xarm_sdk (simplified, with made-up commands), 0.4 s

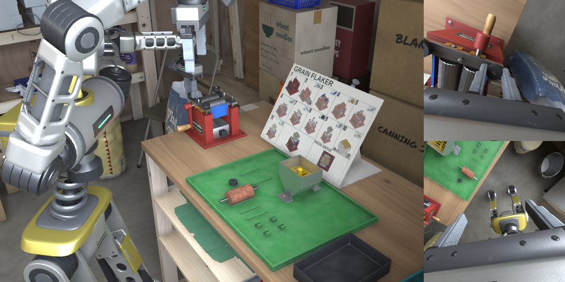R 339 39 506, 0 0 -100, 0 -100 0, 110. L 164 655 161, 0 0 -100, -74 67 0, 28. Base. Camera 564 -904 817, -18 86 -48, 98 18 -5
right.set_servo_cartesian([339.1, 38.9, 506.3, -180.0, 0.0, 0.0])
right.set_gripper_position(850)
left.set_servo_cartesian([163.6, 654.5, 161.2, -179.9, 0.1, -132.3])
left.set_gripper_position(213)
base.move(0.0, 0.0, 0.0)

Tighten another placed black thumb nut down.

right.set_servo_cartesian([339.3, 38.7, 506.3, -179.9, 0.0, 0.1])
left.set_servo_cartesian([164.6, 653.5, 161.2, -179.9, 0.1, -132.3])
left.set_gripper_position(329)
base.move(-0.1, 0.0, 0.0)
